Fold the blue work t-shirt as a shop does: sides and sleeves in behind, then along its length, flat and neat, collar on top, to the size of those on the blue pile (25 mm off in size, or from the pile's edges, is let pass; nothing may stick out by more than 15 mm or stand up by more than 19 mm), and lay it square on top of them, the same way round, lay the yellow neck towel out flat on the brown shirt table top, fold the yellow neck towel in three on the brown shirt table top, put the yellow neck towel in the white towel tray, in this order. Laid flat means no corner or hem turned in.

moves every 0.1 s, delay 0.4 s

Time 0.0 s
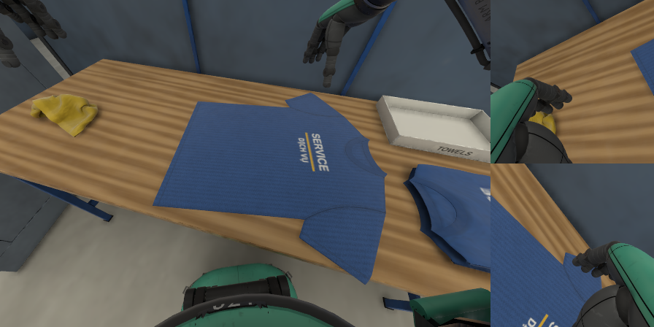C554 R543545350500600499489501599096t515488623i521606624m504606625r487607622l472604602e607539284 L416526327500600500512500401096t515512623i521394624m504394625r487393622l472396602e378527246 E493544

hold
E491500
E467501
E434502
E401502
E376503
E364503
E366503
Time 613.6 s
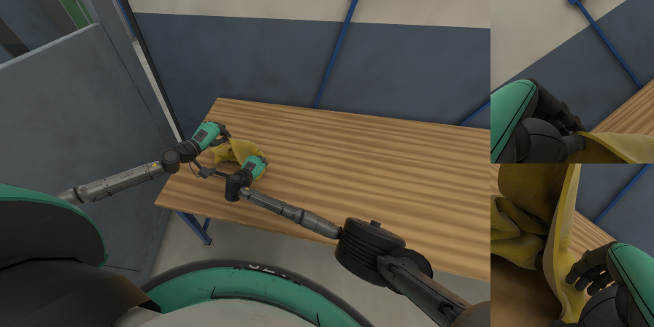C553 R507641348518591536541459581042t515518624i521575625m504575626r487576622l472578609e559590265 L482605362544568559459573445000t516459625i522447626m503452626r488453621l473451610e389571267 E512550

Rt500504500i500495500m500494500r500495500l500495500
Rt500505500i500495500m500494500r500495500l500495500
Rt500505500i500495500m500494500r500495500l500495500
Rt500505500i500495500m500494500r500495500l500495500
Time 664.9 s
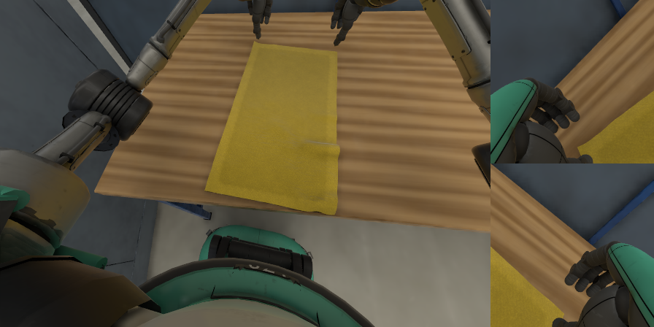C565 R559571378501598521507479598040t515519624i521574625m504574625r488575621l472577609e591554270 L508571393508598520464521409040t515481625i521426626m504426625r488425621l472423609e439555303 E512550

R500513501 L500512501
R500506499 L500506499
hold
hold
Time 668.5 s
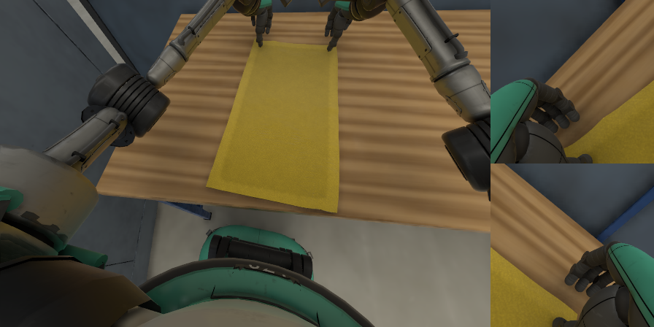C565 R561579390502598521507479597039t515520625i521574625m504574625r488575621l472577609e583551275 L510578402508598519465521409039t515480624i521426626m504426625r488425621l472423609e447552304 E512550

hold
hold
hold
hold
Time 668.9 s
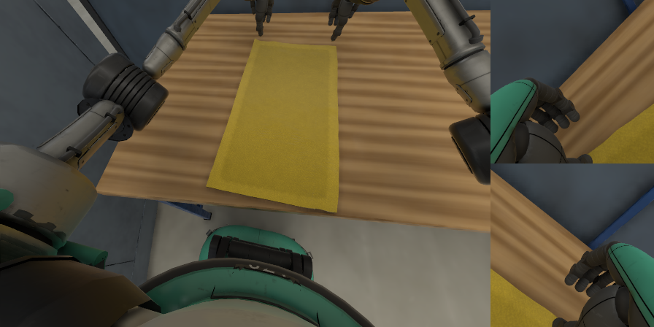C565 R561574390502598521507479597040t515519625i521574625m504574625r488575621l472577609e583549276 L510573403508598520465521409040t515481624i521426626m504426625r488425621l472423609e448550305 E512550

R500500500
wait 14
R500501500498500500500t500505500i500495500m500495500r500495500l500495500 L499501500499500501500t500495500i500505500m500505500r500504500l500505500
R500502500497500500500 L497503500497500501500t501489498i500506499m500503499r500505500
R501504501495500501500t500502499i500499500m500499500 L496505500495499502500t500498500i500502500m500502500r500501500l500502500
R501507502493500501500t501509498i500496499m500498499 L496506501494499502500t500495499i500503499m500501500r500502500l500501500
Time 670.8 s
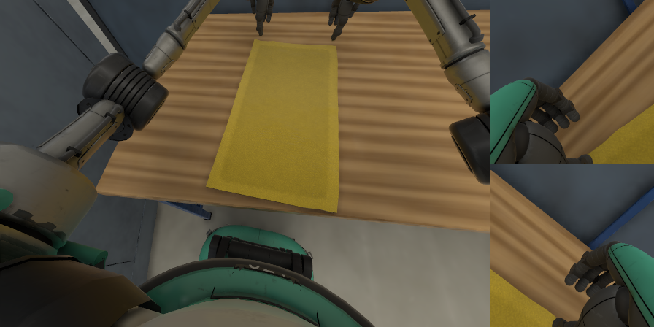C565 R561574390502598521507479597040t515519625i521574625m504574625r488575621l472577609e583549276 L510572403508598520465521409040t515481624i521426626m504426625r488425621l472423609e448550305 E512550

R500508502492500501500t500501500i500499500m500499500 L497508502493499503500t501485496i500509498m500505499
R500510501492500500500 L497510501492499503500t500499500i500501500m500501500
R500511501493500500500 L499511501493500503500t501491498i500505499m500503499
R500512501494500500500 L500512501494500503500t499510503i500495502m500499501
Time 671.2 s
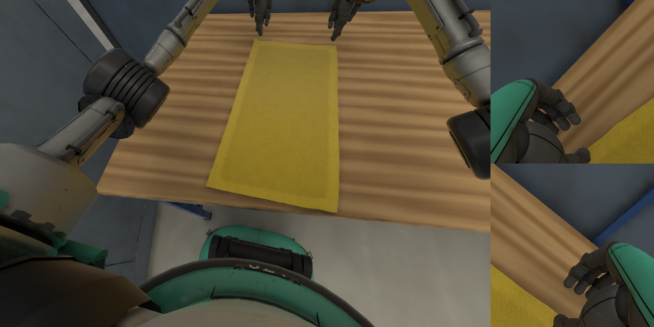C565 R562576391501599514507486599031t515524624i521570625m504571625r488570621l472572609e580547279 L509575403505599513465514407030t515475624i521430625m504429625r488428621l472427609e450548306 E512550

R500512501495500500500 L500512500496500502500
R500511500497500500500 L500510500498500501500i500496501
R500508500 L499509500
R500505500 L500506500t500501500
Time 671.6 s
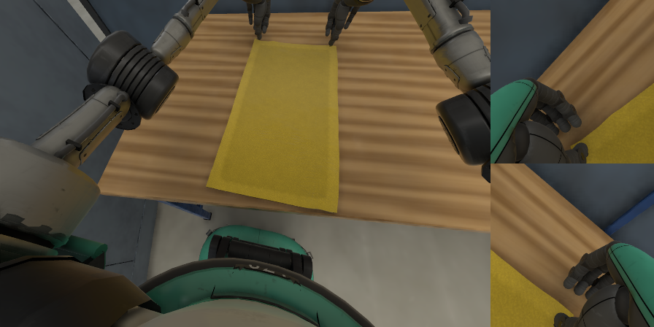C565 R562581391500600503507497600030t515525625i521569625m504569625r488570621l472572609e574543282 L508580403501600502465502406018t516467623i521435624m504432624r488430621l472428609e457542306 E512550

R500503500
hold
Lt500502500
hold
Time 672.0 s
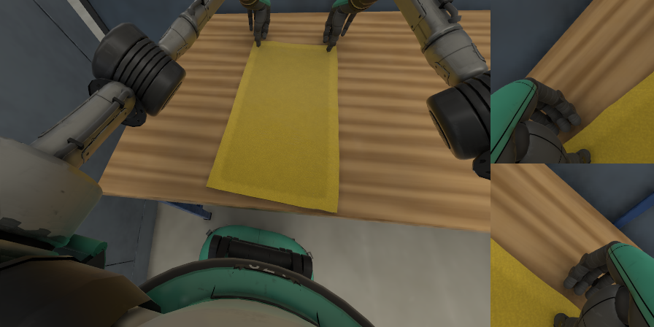C565 R562584391500600500507500600030t515525625i521569625m504569625r488570621l472572609e571542283 L508583403500600501465501406028t515475625i521431625m504431625r488430621l472428609e459542306 E512550

Rt500503500i500497500m500497500r500498500l500497500 Lt500498500i500503500m500503500r500502500l501503500
Rt500505500i500495500m500495500r500495500l500495500 Lt500496500i500505500m500505500r500504500l501505500
Ri500495500l500495500 L499503500i500505500m500505500r500504500l500505500
Rt500506500i500495500m500495500r500495500l500495500 Lt501496500i500505500m500505500r500504500l500505500
Rt500506500i500495500m500495500r500495500l500495500 Lt501495500i500505500m500505500r500504500l500505500
Rt500506500i500495500m500495500r500495500l500495500 Li500505500m500505500r500504500l500505500
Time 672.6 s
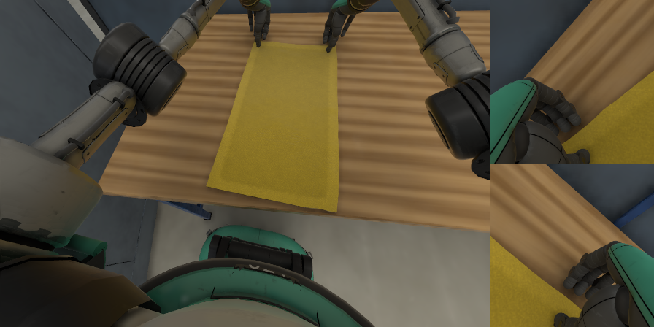C565 R562584391500600500507500600027t515525625i521568625m504568625r488569621l472571609e571542283 L508583403500600500465500406027t515474624i521433625m504432625r488431621l472429609e460541306 E512550

Rt500507499i500495500m500495500r500495500l501495500 Lt500495500i500506500m500505500r500504500l500505500
Rt500507499i500494500m500495500r500495500l501495500 Lt500494500i500506500m500505500r500504500l500505500
Rt500507499i500494500m500495500r500495500l500495500 Lt500494500i500506500m500505500r500504500l500505500
Rt500507500i500494500m500494500r500495500l500495500 Lt500493500i500506500m500506500r500504500l500505500
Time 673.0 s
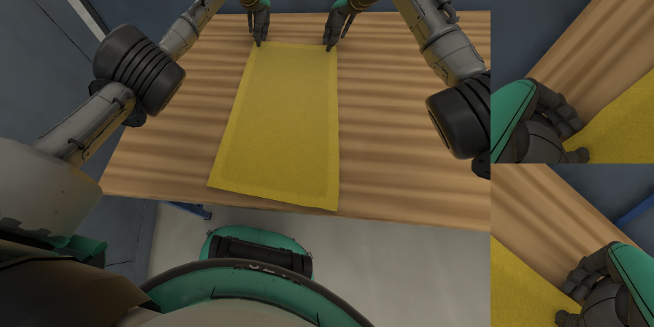C565 R562584391500600500507500600017t515530625i521561626m504562625r488562622l472564609e571542283 L508583403500600500465500406017t515471625i521439626m504439625r488436621l473436609e459542306 E512550

Rt500502499i500493499m500494499r500495500l500495500 Lt500498499i500506499m500507499r500504500l500505500
Ri500492498m500494499r500495500l500495500 Li500507499m500507499r500504500l500505500
Ri500492498m500493499r500495500l500495500 Lm500507499r500504500l500505500
Rm500493499r500495500l500495500 Lt501489498i499503499m500502499r500507500l500505500
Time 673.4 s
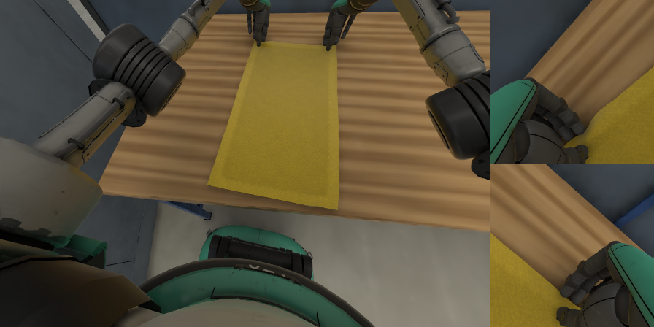C565 R562584391500600500507500600008t514534625i521556626m504557626r488556622l472558609e571542283 L508583403500600501465500406009t515469625i521446626m504443626r488441621l472442609e459542306 E512550

Rt501504500i499499500m500498499r500496500 Lt503473490i498510495m501505496r500508500
Rt502520494i498493497m501495497 Lt505460480i498518490m501508494
Rt504535485i498484493m501490494 Lt506457476i498522488m501510494
Rt506542476i498479488m501486492 Lt507461478
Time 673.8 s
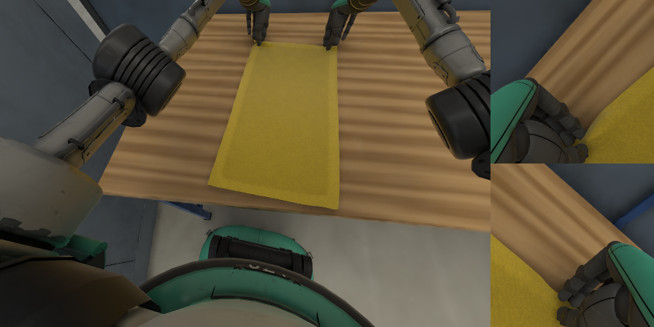C565 R562584391500600500507500600003t514533625i522549625m504552626r488550622l472552609e571542283 L508583403500600501465501406002t515468625i521451625m504451626r488446621l472448609e459542306 E512550

Lt506470482
hold
hold
Rt506537478
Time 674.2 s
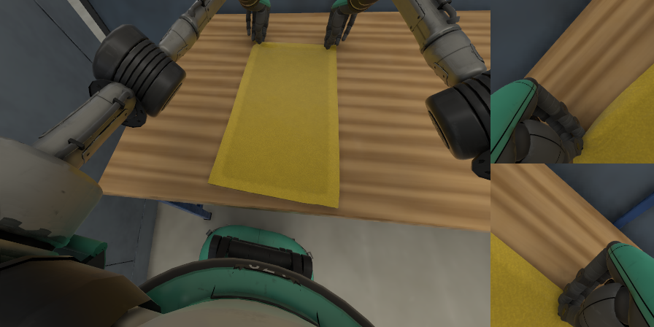C565 R562584391500600500507500600000t515538624i520546624m503552626r488547622l472549609e571542283 L508583403500600501465501406000t515454621i521451625m506453623r488453621l472451609e459542306 E512550

R500502500 L500501501
R500498500 L500497501
R500494500 L500494500
L500494500
R500497499
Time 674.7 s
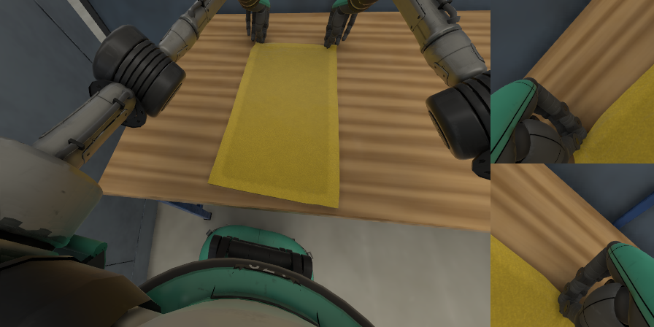C565 R562584391500600501507499600000t515540623i521547624m507552626r488547622l472549609e571542283 L508583403500600501465501406000t515454621i522450625m507453623r488453621l472451609e459542306 E512550

R500498499i497478488
Rm498489494
Rt506533480
Rt506533480 Li497522488r500496500l500497500
